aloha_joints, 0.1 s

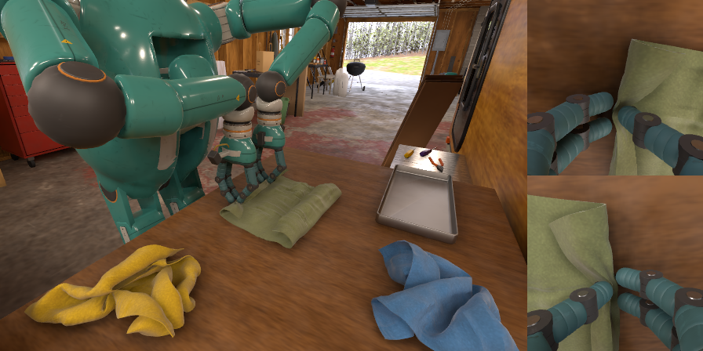R joints 69 36 -75 119 67 -90 -85, 304 -47 822, -1 0 -100, -100 -1 1, 3, tips 0 -11 145, 12 9 146, -12 9 146. L joints 105 40 -116 124 -103 50 107, 303 88 820, 0 0 -100, 100 1 0, 4, tips 0 11 145, 12 -10 146, -12 -10 146. Torso joints 483. Base. Camera 655 -511 1138, -47 78 -41, 85 53 3
[1.827, 0.702, -2.028, 2.166, -1.801, 0.879, 1.868, 0.03, 0.000, 0.011, 0.145, 0.012, -0.010, 0.146, -0.012, -0.010, 0.146, 1.207, 0.631, -1.313, 2.081, 1.171, -1.568, -1.485, 0.02, 0.000, -0.011, 0.145, 0.012, 0.009, 0.146, -0.012, 0.009, 0.146, 0.483, 0.000, 0.000, 0.000]

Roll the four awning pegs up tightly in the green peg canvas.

[1.825, 0.702, -2.026, 2.179, -1.813, 0.883, 1.885, 0.20, 0.000, 0.022, 0.145, 0.012, -0.022, 0.146, -0.012, -0.021, 0.146, 1.204, 0.631, -1.316, 2.096, 1.167, -1.571, -1.471, 0.20, 0.000, -0.023, 0.145, 0.012, 0.021, 0.146, -0.012, 0.021, 0.146, 0.483, 0.000, 0.000, 0.000]
